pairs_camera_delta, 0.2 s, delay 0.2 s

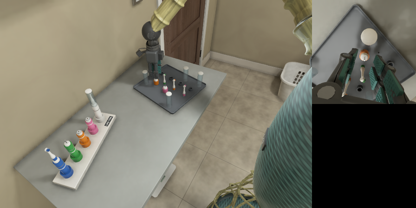R -3 -167 1046, 8 69 72, 29 -71 65, 39. Base. Camera 724, -7 -69 -72

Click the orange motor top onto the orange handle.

position x=+3 y=+30 z=+32 rotation rx=+0.1 ry=-0.2 rz=+0.1 | base forward=+0 left=+0 turn_left=+0.0
